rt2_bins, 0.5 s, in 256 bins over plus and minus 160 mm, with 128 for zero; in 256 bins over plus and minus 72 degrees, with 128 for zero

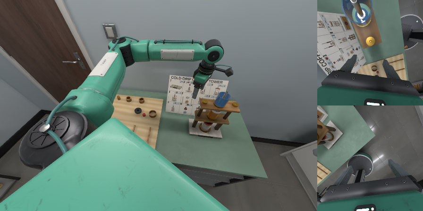R 487 -313 1148, 0 0 -100, 0 -100 0, 110. L 591 153 1083, 0 -1 -100, -100 0 0, 81. Base. Head 38 49. Camera 117 47 1477, 51 41 -76, 62 -78 0

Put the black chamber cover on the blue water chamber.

0 128 128 128 128 128 128 0 102 198 77 128 128 128 67 128 128 128 128 128
